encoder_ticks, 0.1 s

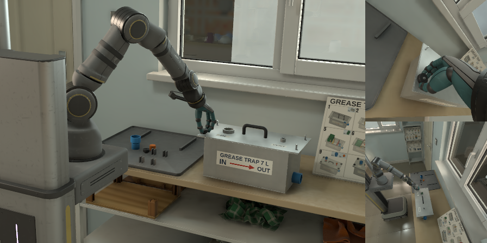R joints 52 29 26 110 -42 10 30, 497 -219 168, -1 0 -100, 92 -40 -1, 19, tips 8 25 104, 18 57 105, 4 57 104. Torso joints 576. Base. Camera -1105 -834 692, 88 38 -28, 41 -91 3
2635,2374,2341,3296,1573,2163,2388,19,8,25,104,18,57,105,4,57,104,576,0,0,2048

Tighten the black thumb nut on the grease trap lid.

2311,2348,2050,3290,1422,2245,2879,4,17,38,100,17,47,102,4,55,104,576,0,0,2048
